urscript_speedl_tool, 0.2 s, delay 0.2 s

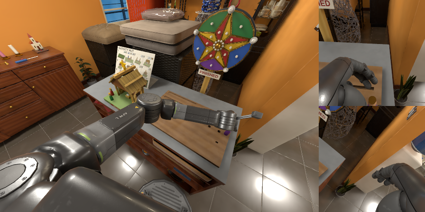R 502 148 146, 0 100 0, 50 0 87, 96, tips 15 -12 123, 21 106 124, 4 106 125, -13 107 122, -28 104 102. L 400 495 317, 57 81 -14, -23 0 -97, 38, tips 15 -20 125, 24 -73 125, 6 -73 126, -10 -40 66, -21 -39 59. Base. Head 20 46. Camera 608, -1 73 68, 100 1 0

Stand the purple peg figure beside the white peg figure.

speedl(in_tool([0.000, 0.000, 0.000, 0.00, 0.00, 0.00]), a=5) # right
rq_move(0) # right
set_thumb([0.000, 0.000, 0.000]) # right
set_index([0.000, 0.000, 0.000]) # right
set_middle([0.000, 0.000, 0.000]) # right
set_ring([0.000, 0.000, 0.000]) # right
set_little([0.000, 0.000, 0.000]) # right
speedl(in_tool([0.000, 0.000, 0.000, 0.00, 0.00, 0.00]), a=5) # left
rq_move(156) # left
set_thumb([0.000, 0.000, 0.000]) # left
set_index([0.000, 0.000, 0.000]) # left
set_middle([0.000, 0.000, 0.000]) # left
set_ring([0.000, 0.000, 0.000]) # left
set_little([0.000, 0.000, 0.000]) # left
set_base([0.000, 0.000, 0.00])
set_head([0.00, 0.00])
